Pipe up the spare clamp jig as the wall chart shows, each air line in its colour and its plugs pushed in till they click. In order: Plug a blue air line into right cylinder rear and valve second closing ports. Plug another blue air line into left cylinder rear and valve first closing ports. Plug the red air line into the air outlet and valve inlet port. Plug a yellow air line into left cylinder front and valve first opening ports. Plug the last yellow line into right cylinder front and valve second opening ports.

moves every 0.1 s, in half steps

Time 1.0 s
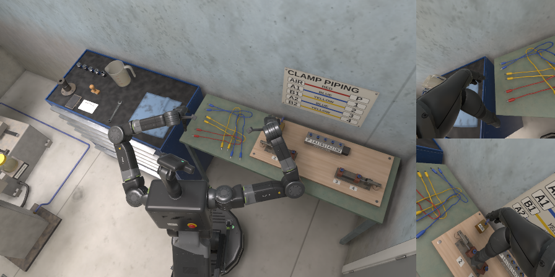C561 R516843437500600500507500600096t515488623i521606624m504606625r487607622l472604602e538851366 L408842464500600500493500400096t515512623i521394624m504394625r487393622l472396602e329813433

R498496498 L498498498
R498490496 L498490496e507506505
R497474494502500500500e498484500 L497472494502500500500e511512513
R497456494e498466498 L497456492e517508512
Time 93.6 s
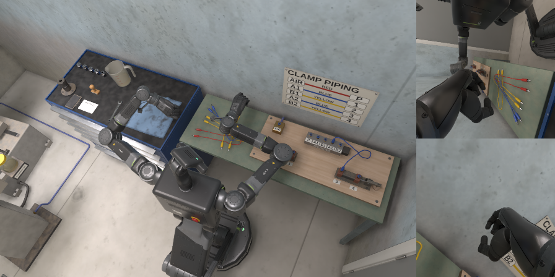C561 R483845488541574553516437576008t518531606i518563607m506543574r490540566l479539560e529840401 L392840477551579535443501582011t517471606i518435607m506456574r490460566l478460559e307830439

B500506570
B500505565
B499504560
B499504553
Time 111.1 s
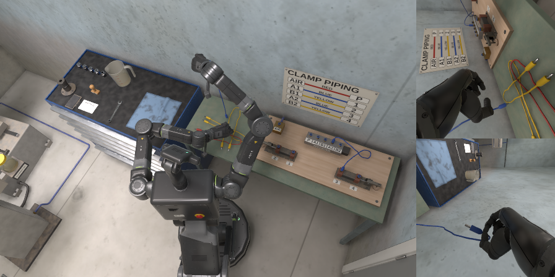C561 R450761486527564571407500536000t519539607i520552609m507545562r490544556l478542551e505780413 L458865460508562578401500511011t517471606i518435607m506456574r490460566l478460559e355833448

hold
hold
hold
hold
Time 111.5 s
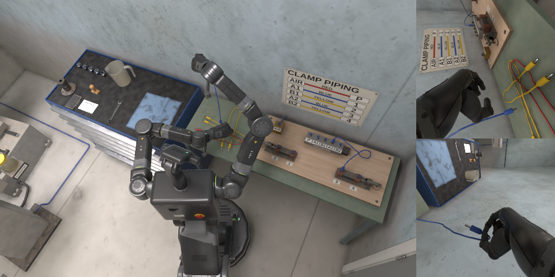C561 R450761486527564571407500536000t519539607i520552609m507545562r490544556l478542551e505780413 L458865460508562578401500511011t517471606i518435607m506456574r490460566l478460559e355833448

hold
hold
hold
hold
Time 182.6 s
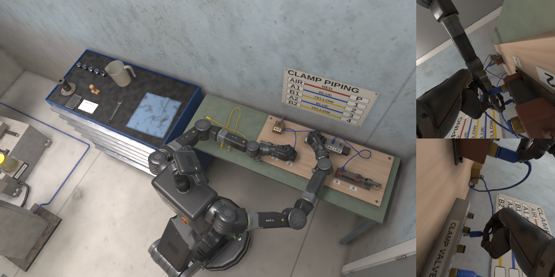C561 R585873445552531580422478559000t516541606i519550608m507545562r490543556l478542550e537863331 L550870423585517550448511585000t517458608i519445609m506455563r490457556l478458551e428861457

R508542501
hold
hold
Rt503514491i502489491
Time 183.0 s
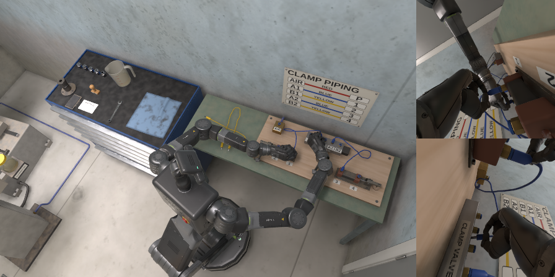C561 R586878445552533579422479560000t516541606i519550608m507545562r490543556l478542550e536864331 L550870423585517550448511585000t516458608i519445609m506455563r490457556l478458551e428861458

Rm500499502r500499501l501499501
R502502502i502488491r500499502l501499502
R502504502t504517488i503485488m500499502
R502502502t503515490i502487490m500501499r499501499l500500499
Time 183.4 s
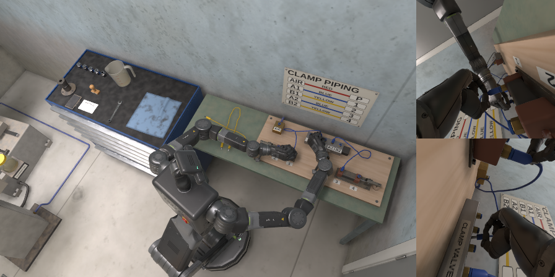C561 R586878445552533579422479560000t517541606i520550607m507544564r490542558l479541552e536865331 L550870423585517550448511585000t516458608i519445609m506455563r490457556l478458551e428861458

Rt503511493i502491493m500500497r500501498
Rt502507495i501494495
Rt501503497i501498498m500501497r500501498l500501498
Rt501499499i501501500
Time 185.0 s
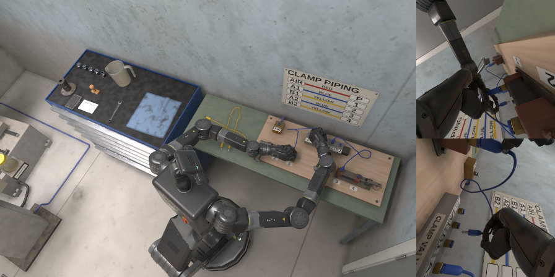C561 R587866445552533579422479560000t517540606i519550607m507544563r490543556l478542551e538859331 L550870423585517550448511585000t516458608i519445609m506455563r490457556l478458551e428861458

Rt502511494
hold
R498500500500500502500
R496500502501500510500
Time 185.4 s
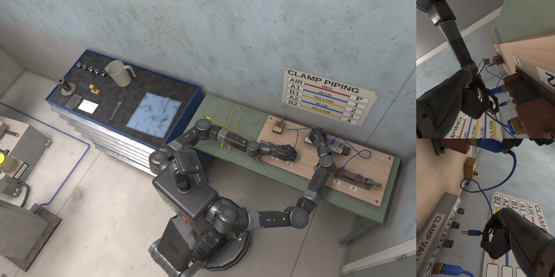C561 R587866445552533579422479560000t517540606i520550607m507545562r490543555l478542550e538859331 L550870423585517550448511585000t516458608i519445609m506455563r490457556l478458551e428861458

R496500502504500516500
R496500502504500518500
R498504500504500516500
R498504502
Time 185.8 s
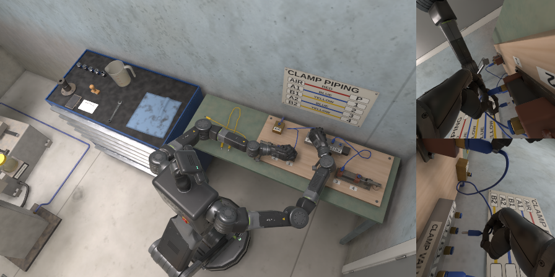C561 R585866445548537580426468559000t517540606i520550607m507545562r490543555l478542550e538860331 L550870423585517550448511585000t516458608i519445609m506455563r490457556l478458551e428861458

R500506502
R500506502
R500508500
R500508500
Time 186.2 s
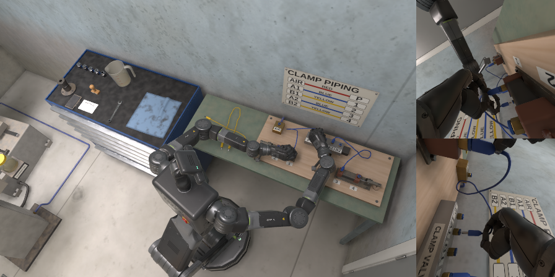C561 R585867445547537580426468559000t517540606i520550607m507545562r490543555l478542550e538861331 L550870423585517550448511585000t516458608i519445609m506455563r490457556l478458551e428861458

R500510502
R500510502
R500510502
R500510500t502513493i502489492l501500501
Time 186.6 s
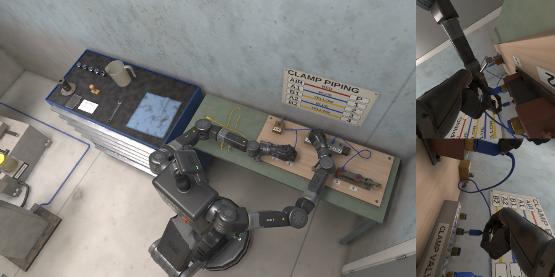C561 R586870445547537580426468559000t517540606i520550607m507545562r490543555l478542550e537862332 L550870423585517550448511585000t516458608i519445609m506455563r490457556l478458551e428861458

R498512502t503515491i503487490
R498512502t503517490i503485489
R500514502t503519488i504483487e500500498
R502516500t504521486i505481485
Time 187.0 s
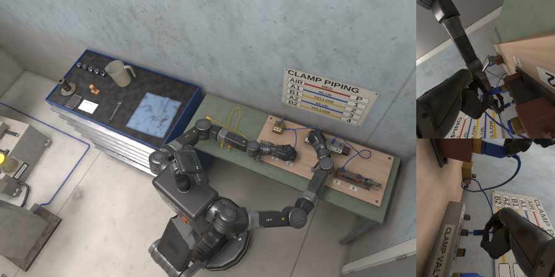C561 R585872445547537580426468559000t517541606i519550608m507545562r490543555l478542551e537863332 L550870423585517550448511585000t516458608i519445609m506455563r490457556l478458551e428861458

R502516500t503518488i503485488
R498516502t502512492i502490492m500501498r499501498l499501498
R498512502t502508494i502494495
R500508502t501505496i501496497m500501497
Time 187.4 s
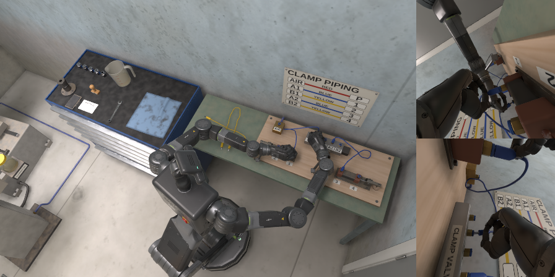C561 R585876445547537580426468559000t517541606i519550607m507546561r490544554l477543549e536864332 L550870423585517550448511585000t516458608i519445609m506455563r490457556l478458551e428861458

Rt501501498i501500499r500501498l500501498
Rt501500499i501501500m500499502r500500501l501499501
Rm500498505r500499503l502498503
Rm500498506r500498505l502497505
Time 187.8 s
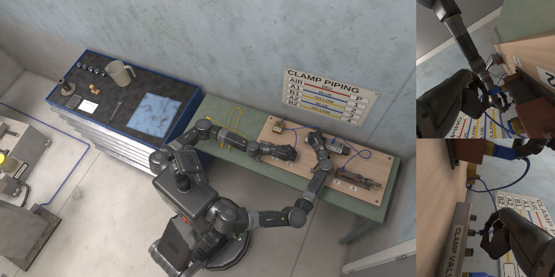C561 R585876445547537580426468559000t517540605i520552607m507546560r490544554l477543549e536864332 L550870423585517550448511585000t516458608i519445609m506455563r490457556l478458551e428861458

Rm500499505r500498504
Rr500499503l500499503
Rm500500502l500500502
Rr500500501
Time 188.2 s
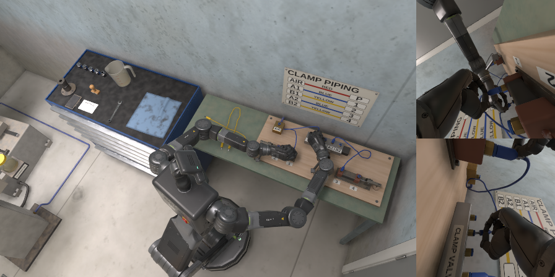C561 R585876445547537580426468559000t517540605i520552607m507544567r490542559l478540554e536864332 L550870423585517550448511585000t516458608i519445609m506455563r490457556l478458551e428861458

Rm500500501r500500501
Rt500502499i499499499
hold
Ri500498499
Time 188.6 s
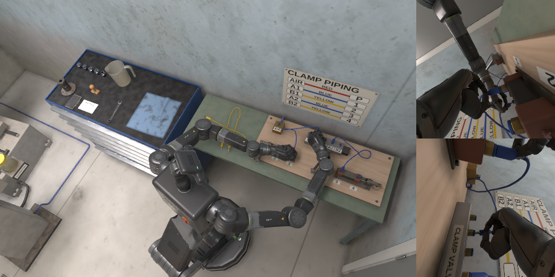C561 R585876445547537580426468559000t517540605i519552607m507544567r490542560l478541555e536864332 L550870423585517550448511585000t516458608i519445609m506455563r490457556l478458551e428861458

hold
hold
hold
hold
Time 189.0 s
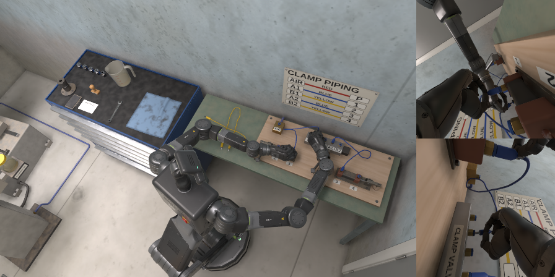C561 R585876445547537580426468559000t517540605i520551607m507544567r490542560l478541555e536864332 L550870423585517550448511585000t516458608i519445609m506455563r490457556l478458551e428861458

hold
hold
hold
hold
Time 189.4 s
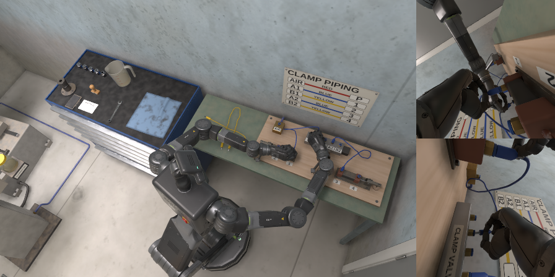C561 R585876445547537580426468559000t517540605i520551607m507544567r490542560l478541555e536864332 L550870423585517550448511585000t516458608i519445609m506455563r490457556l478458551e428861458

hold
hold
hold
hold
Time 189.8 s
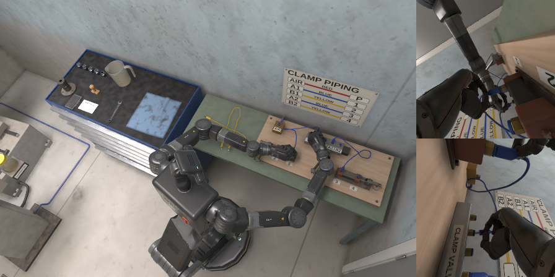C561 R585876445547537580426468559000t517540605i520551607m507544567r490542560l478541555e536864332 L550870423585517550448511585000t516458608i519445609m506455563r490457556l478458551e428861458

hold
hold
hold
hold
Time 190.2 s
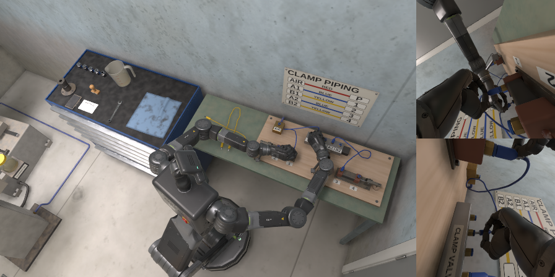C561 R585876445547537580426468559000t517540605i520551607m507544567r490542560l478541555e536864332 L550870423585517550448511585000t516458608i519445609m506455563r490457556l478458551e428861458

hold
hold
hold
hold
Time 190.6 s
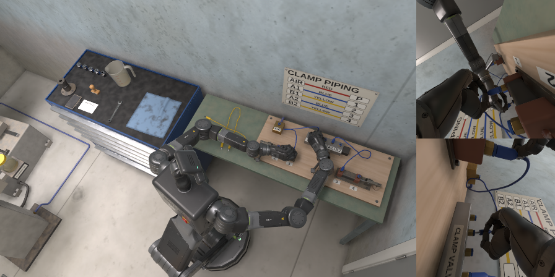C561 R585876445547537580426468559000t517540605i520551607m507544567r490542560l478541555e536864332 L550870423585517550448511585000t516458608i519445609m506455563r490457556l478458551e428861458

hold
hold
hold
hold
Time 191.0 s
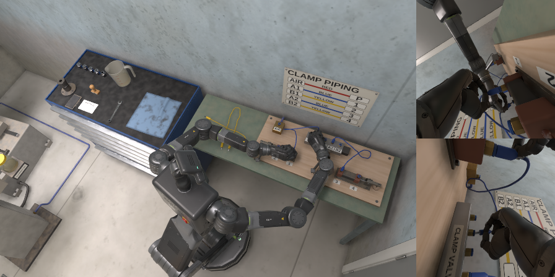C561 R585876445547537580426468559000t517540605i520551607m507544567r490542560l478541555e536864332 L550870423585517550448511585000t516458608i519445609m506455563r490457556l478458551e428861458

hold
hold
hold
hold
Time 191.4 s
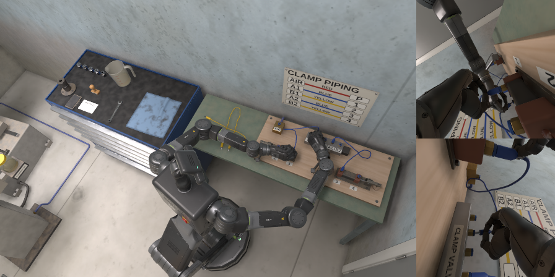C561 R585876445547537580426468559000t517540605i520551607m507544567r490542560l478541555e536864332 L550870423585517550448511585000t516458608i519445609m506455563r490457556l478458551e428861458

hold
hold
hold
hold
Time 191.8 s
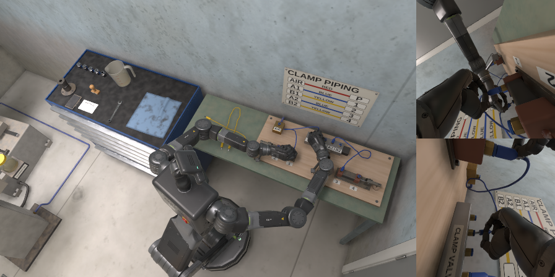C561 R585876445547537580426468559000t517540605i520551607m507544567r490542560l478541555e536864332 L550870423585517550448511585000t516458608i519445609m506455563r490457556l478458551e428861458

hold
hold
hold
hold
